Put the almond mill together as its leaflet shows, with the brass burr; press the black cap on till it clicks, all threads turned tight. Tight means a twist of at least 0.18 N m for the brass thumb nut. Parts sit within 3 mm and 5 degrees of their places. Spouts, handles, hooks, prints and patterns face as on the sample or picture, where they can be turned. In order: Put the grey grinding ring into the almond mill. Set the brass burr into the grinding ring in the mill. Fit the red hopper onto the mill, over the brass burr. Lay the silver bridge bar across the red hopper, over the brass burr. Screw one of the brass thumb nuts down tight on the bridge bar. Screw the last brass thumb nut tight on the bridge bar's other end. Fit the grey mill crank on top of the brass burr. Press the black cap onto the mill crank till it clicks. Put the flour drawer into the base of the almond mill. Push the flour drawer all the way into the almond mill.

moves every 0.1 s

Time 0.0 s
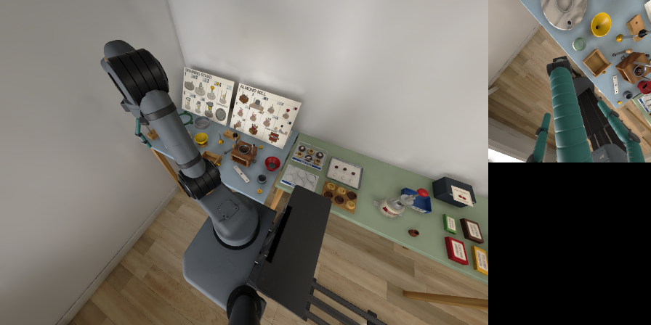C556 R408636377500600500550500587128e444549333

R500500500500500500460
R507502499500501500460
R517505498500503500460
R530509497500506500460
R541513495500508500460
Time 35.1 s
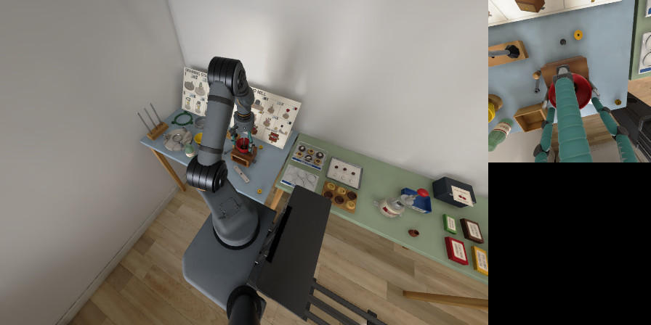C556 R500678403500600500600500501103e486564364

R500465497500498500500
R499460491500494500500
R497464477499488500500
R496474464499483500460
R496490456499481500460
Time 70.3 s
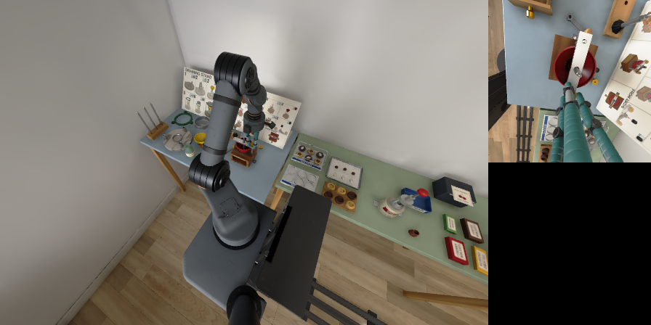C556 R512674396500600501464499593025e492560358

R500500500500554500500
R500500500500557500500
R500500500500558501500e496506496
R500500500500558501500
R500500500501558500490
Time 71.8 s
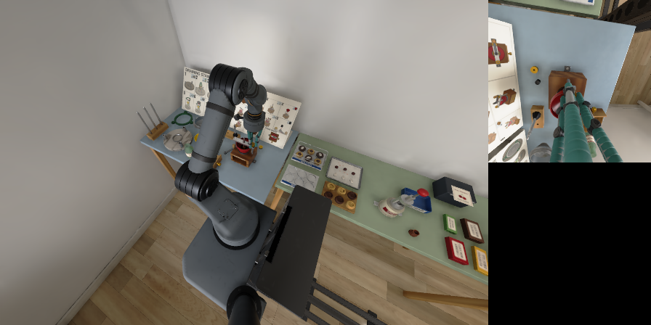C556 R512674397500600501521501402023e488565355

R500500499500558500500
R500500499501558500500
R500500499501558500500
R500500499500558500500
R500500499500558501500
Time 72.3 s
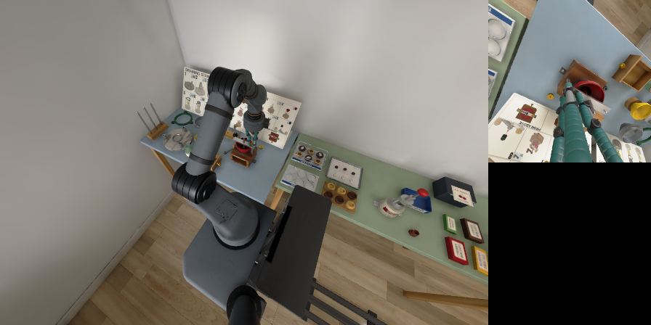C556 R512674396501600501423501437023e487567354

R500500499501558501500
R500500499500558500500
R500500499500556500500
R500500499500549501500
R500500499500537501510
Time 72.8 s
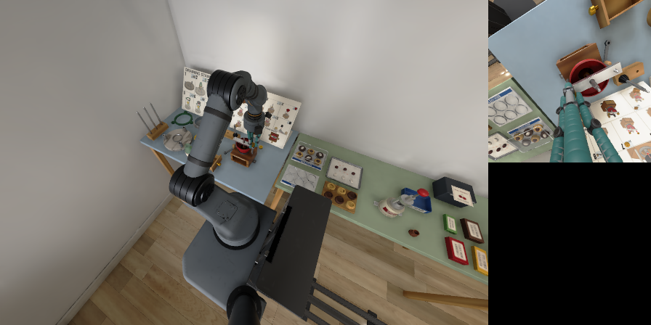C556 R512674396500600501405500531023e487568353

R500500500500507500509
R499500500500477500500
R499500500500457500500
R500500500500447500500
R501500501500444500500e500500499
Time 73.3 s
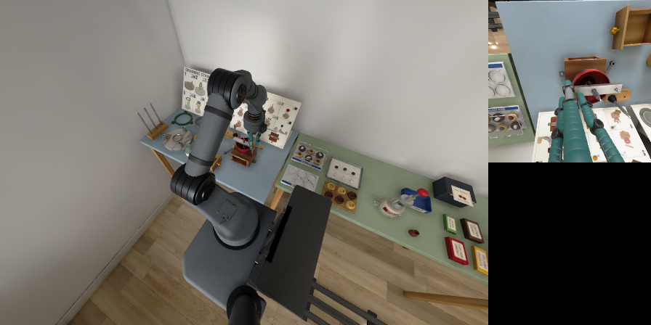C556 R512674396500600501404501472032e487567353

R500500500500443500500
R499500500500443500500
R500500500500443500500
R500500500500443500500
R501499500500444500500
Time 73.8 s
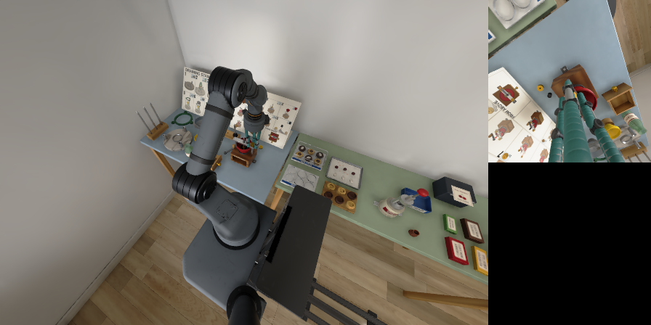C556 R512674396500600501480501402032e487567354

R500500500500444499500
R500500500500443499500
R499500500500443500500
R501500500500443500500
R500500500499443500500
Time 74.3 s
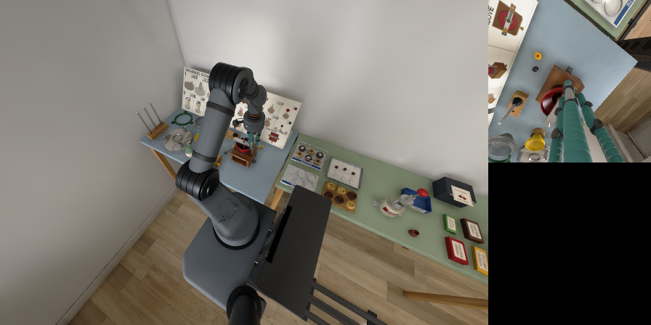C556 R512674396501600501577500436032e488565355

R500500500499444500500
R500500500500444500500
R500500500500443500500
R500500500500443500500
R500500500500445500500
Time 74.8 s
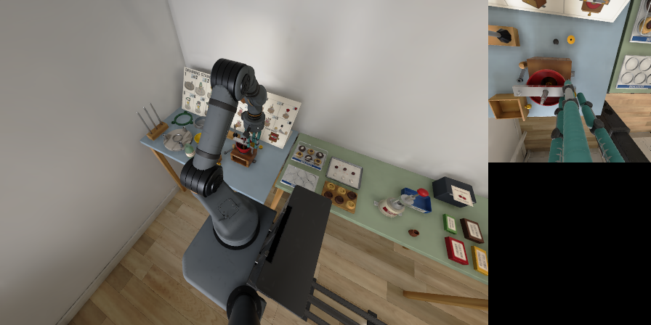C556 R512674396500600501593499538032e490563356

R500500500500452500500
R500500500500462500500
R500500500500478500500
R500500500
hold
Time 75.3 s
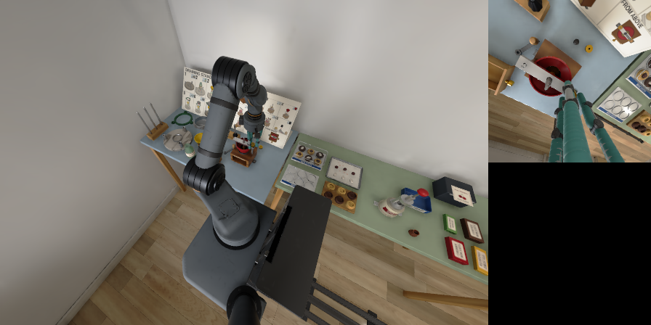C556 R512674396500600501566499575032e490562357

hold
R500500500500525500484
R500500500500549500500
R500500500500558500500
R500500500500559500500
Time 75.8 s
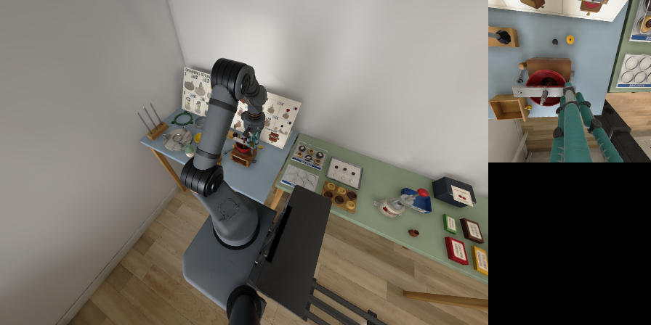C556 R512674396501600501599499515024e490562356

R500500500500558501500
R500500500500558501500
R500500500500558500490e496507497
R500500500500556500500
R500500500501544500500
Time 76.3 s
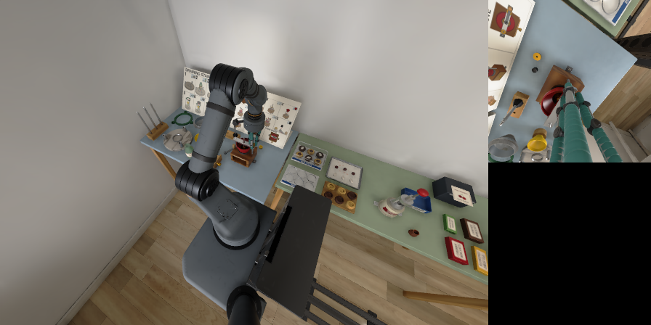C556 R512674396500600501561500421023e488565355

R500500500501531500500
R500500500500525500500
R500500500500524500500
R500500500500523500500
R501500500500523500500
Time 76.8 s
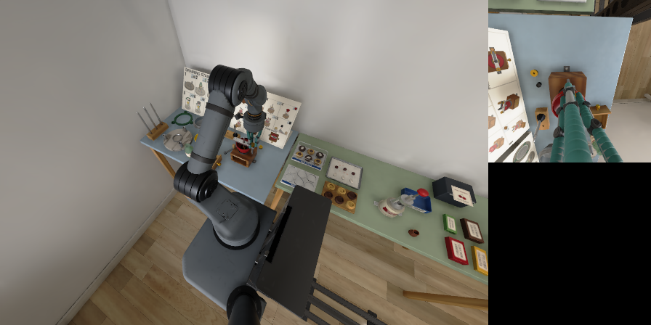C556 R512674396500600501518501402023e488566355

R501500500500524500500
R501500500500524500500
R501500500500523500500
R501500500501523500500
R501500500501524500500
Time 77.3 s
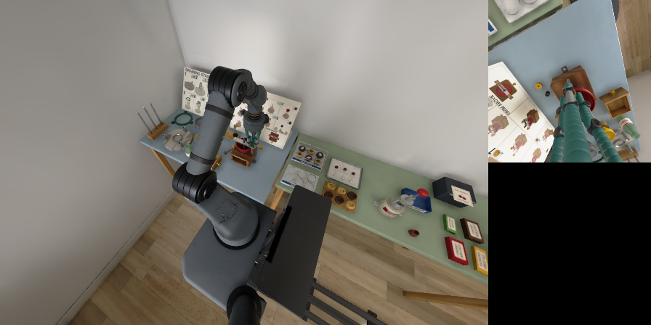C556 R512674396500600501474501404023e488566354

R501500500500523500500
R500500500500497500500
hold
hold
hold
hold
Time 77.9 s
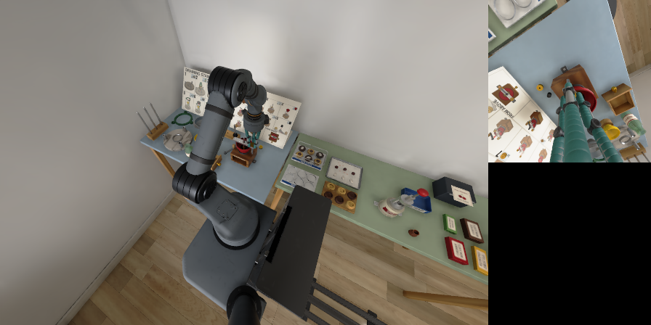C556 R512674396500600501471501404023e487567354

R500500500500506500500
R500500500500513500500
R500500500500516500500
R500500500500516500500
R500500500500511500500
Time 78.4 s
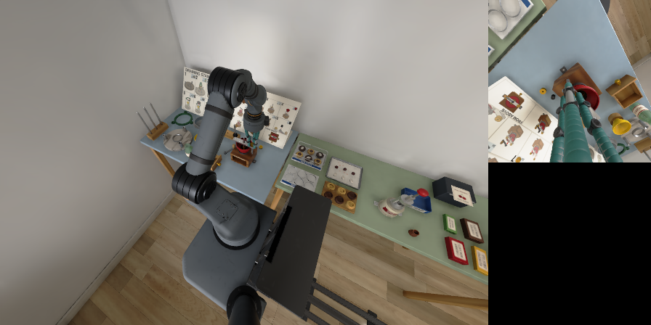C556 R512674397501600501453501412023e487567354

hold
hold
R500500500500502500511
hold
R500500500500501500500
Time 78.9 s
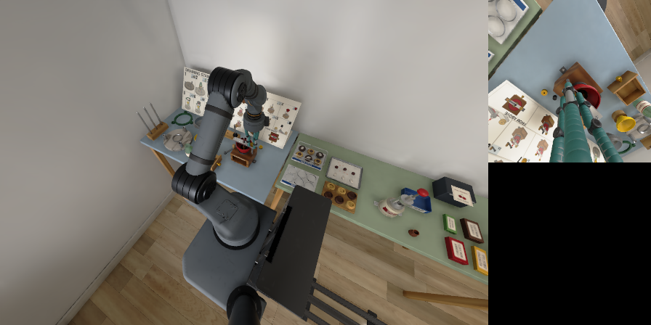C556 R511674397500600501450501414028e487567354

hold
R500498500
R500490500
R500481500
R502478502500498500500
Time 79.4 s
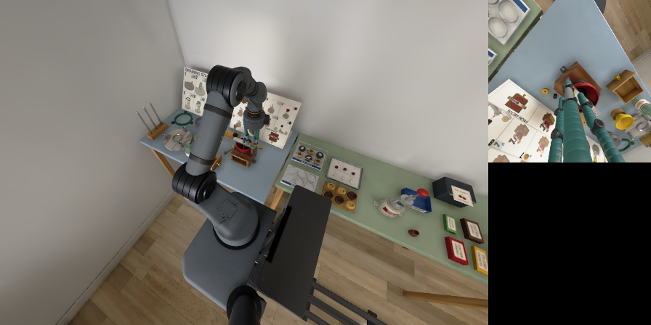C556 R511670396501600501449501414034e486565353

R505482505500495500504
R511496515500488500500
R516510525500479500500
R521521532500468500500
R523527534500461500500
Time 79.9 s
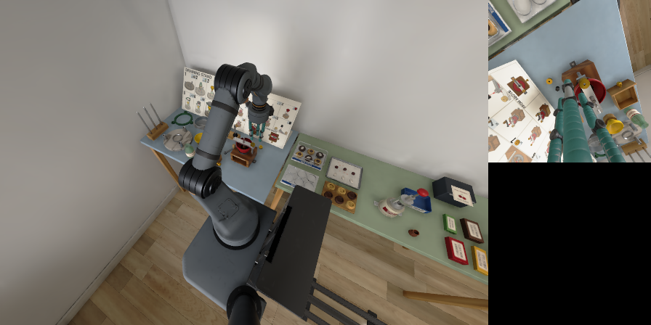C556 R518670406501600501480501402038e492569361

R523530533500458500500
R522533530501459500500
R518536525501465501500
R512537518501473500500
R506539510502485500500
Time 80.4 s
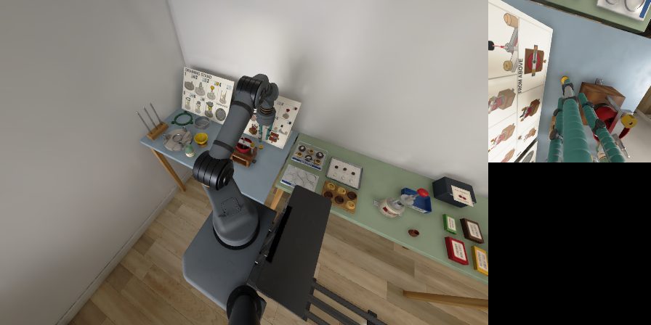C556 R529688420500600499546499411038e505585376

R501539504
R500531500
R500521500
R500510500
hold
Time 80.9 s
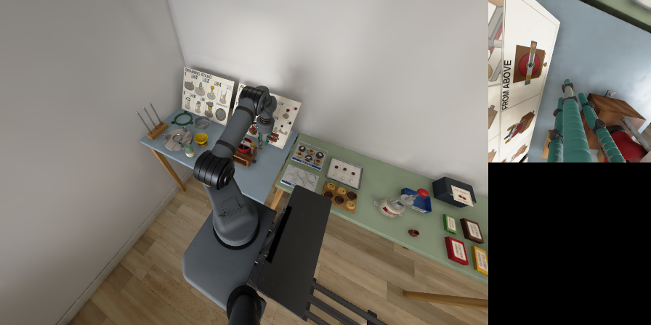C556 R529703422500600501550501413038e507595379

hold
R500500500
hold
hold
hold
R498509501499499500500
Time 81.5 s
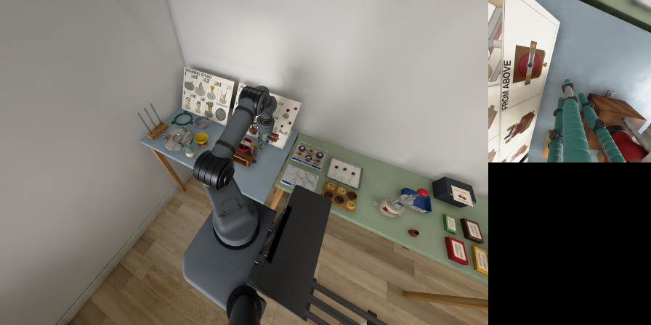C556 R529703422500600501550501413038e507595379

R496517501
R497519501500499500500
R499514501
R500508500
hold
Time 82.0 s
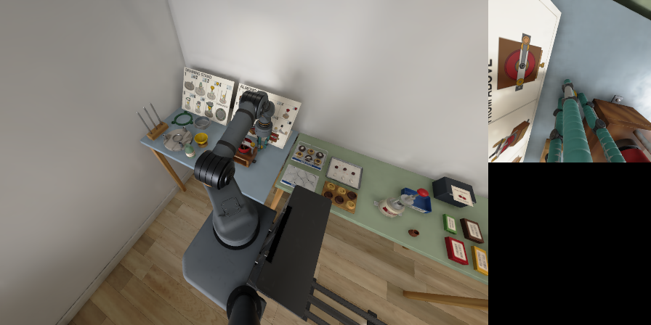C556 R528710422500600500551500414038e507600381

hold
R499500500500500500478
hold
hold
hold
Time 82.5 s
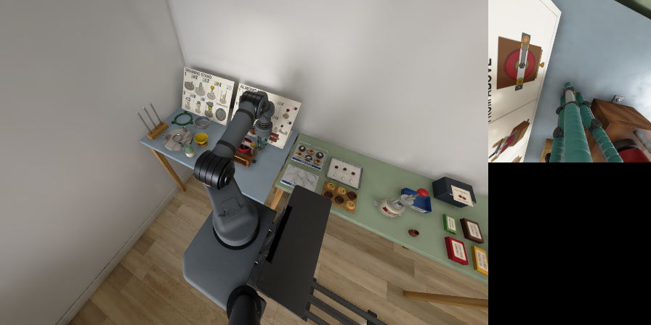C556 R528710422500600500551500414024e507600381

hold
hold
hold
R500499499500500500490
hold
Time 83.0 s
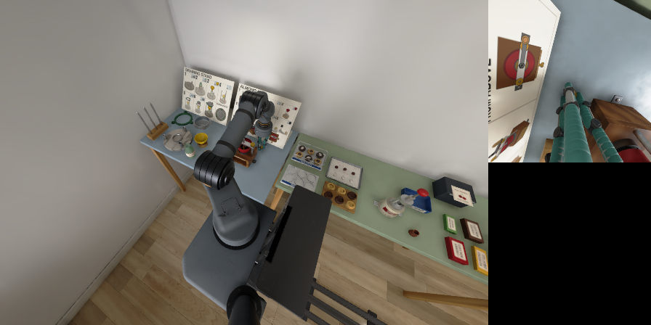C556 R528710422500600500551500414023e507600381

R500500500
hold
hold
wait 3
R500488500
R500474500500498500500
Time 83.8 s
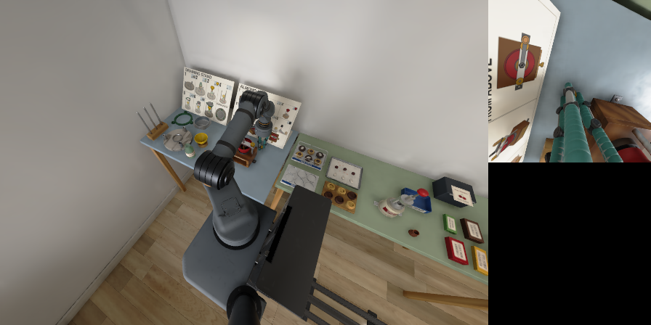C556 R528709422500600501551501414023e507599380

R496461499499490500500
R490453497499479500500
R480451495499468500500
R472454492499460500500
R465459491499455500500
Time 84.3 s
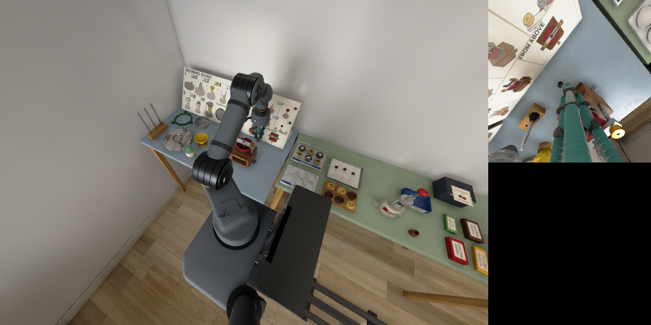C556 R520684420500600501584500445023e499579374

R462462490499452500500
R459466489499452500500
R456470488499454501500
R454477487499459501500
R457486488499465500500
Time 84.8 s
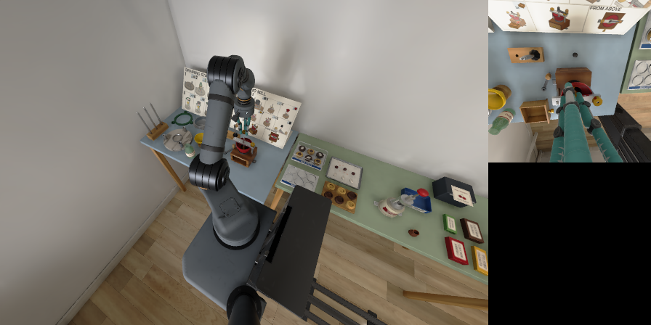C556 R498667414500600501596500527023e484563365

R469498492499476500500
R483508496499486500500
R495508499499494501500
R499503500500498501500
hold
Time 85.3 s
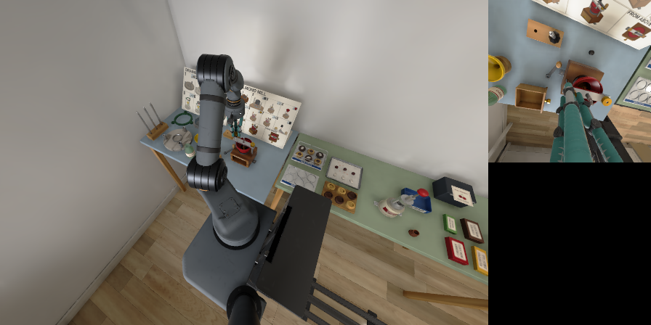C556 R488668412500600500586500551023e479562364

hold
R500500500
hold
hold
hold
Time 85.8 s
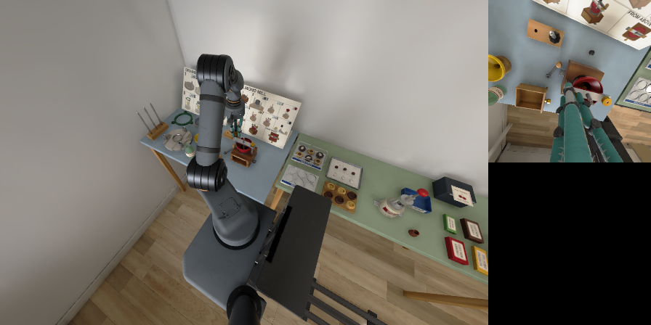C556 R489668412500600500586500551023e479562364

hold
R500501499
R499503497
R498504496
R498504496
R499504497
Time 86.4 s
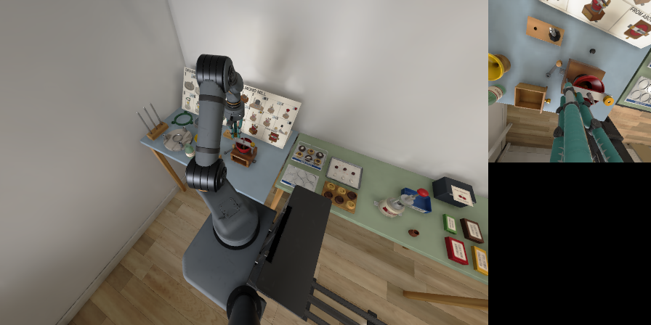C556 R488670410500600500586500551023e478562363

R500504498
R500504499
R500504500
R500504500
R500505500
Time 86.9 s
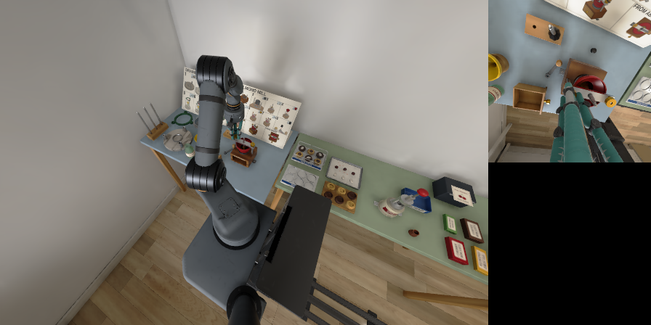C556 R488672410500600500586500551023e478563364

R500505500
R500504500
R500502500
hold
hold
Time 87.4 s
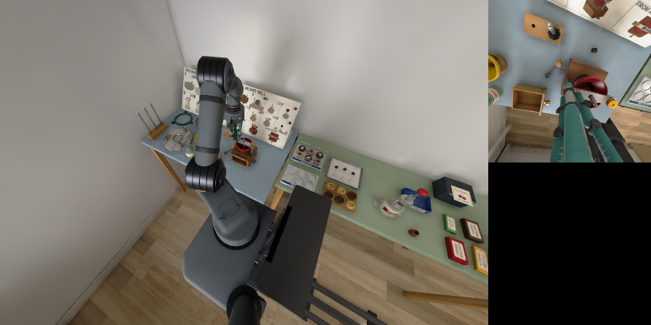C556 R488674410500600500586500551023e478564365

R500501500501515500500
R500501500501532500500
R500501500500544500500
R500501500500551500500e495507496
R500501500500555499500
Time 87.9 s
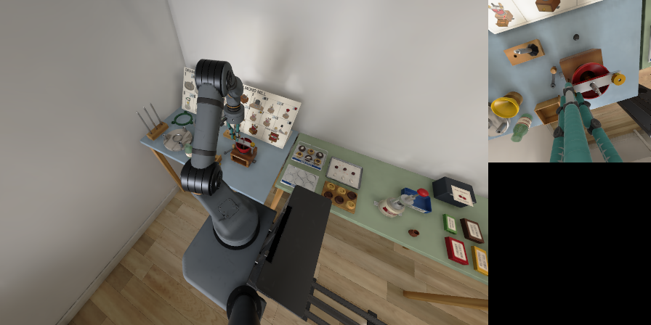C556 R488674410500600500598500482023e477565363

R500502500500556499500
R500502500500556500500
R500501500500555500500
R500502500500555500500
R500502500500555500500
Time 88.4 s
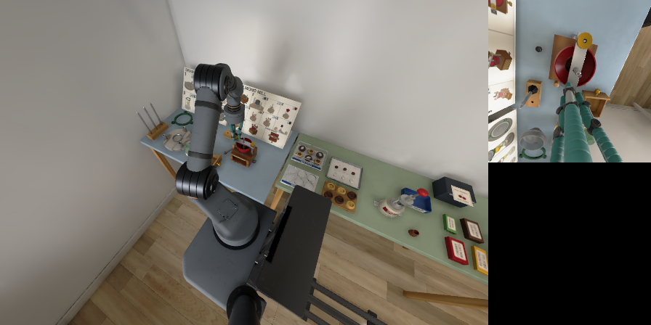C556 R488674410500600500533500406023e476568362

R500502500500555500500
R499502500500556500500
R499502500500556500500
R499502500500555500500
R499502500500555500500
